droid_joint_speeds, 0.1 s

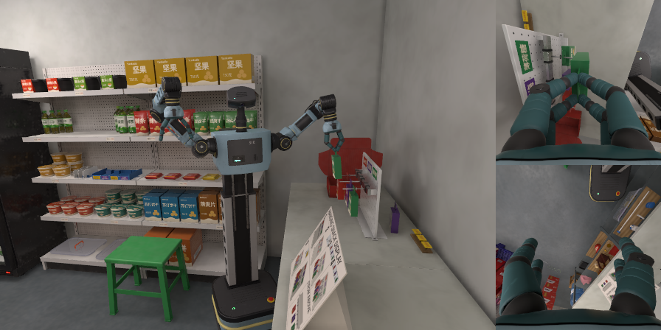R joints 19 137 11 98 -37 110 104, 303 -366 514, 0 0 -100, 0 100 0, 112, tips 19 -66 131, 19 66 131, -19 66 131, -19 -66 131. L joints -6 128 26 103 -60 92 -88, 425 361 415, 14 13 -98, -39 -90 -18, 0, tips 19 5 130, 19 -7 131, -19 -7 130, -19 6 130. Torso joints 756. Base. Camera 1632 -410 701, -93 26 -25, 28 96 -4

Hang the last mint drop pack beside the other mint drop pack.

[0.01, 0.00, 0.00, 0.00, 0.00, 0.00, 0.00, 0.00, 0.000, 0.000, 0.000, 0.000, 0.000, 0.000, 0.000, 0.000, 0.000, 0.000, 0.000, 0.000, -0.48, -0.05, -0.17, 0.28, -0.20, -0.53, 0.12, 1.00, 0.000, 0.000, 0.000, 0.000, 0.000, 0.000, 0.000, 0.000, 0.000, 0.000, 0.000, 0.000, 0.000, 0.000, 0.000, 0.00]
